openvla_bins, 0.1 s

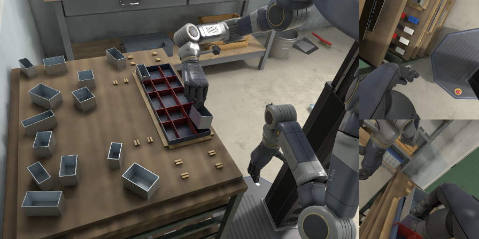R 58 -44 923, -7 92 39, 30 39 -87, 0, tips 14 39 124, 24 50 126, 6 52 125, -10 43 56, -22 42 51. L 311 164 943, 58 65 48, 81 -42 -42, 96, tips 15 12 123, 21 -106 124, 4 -106 125, -13 -107 122, -28 -104 102. Base. Camera 1576, 6 -71 -70

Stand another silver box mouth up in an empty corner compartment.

126 133 129 138 133 124 0 128 128 128 128 128 128 128 128 128 128 128 128 128 128 128 128 128 128 128 128 128 255 128 128 128 128 128 128 128 128 128 128 128 128 128 128 128 128 128 128
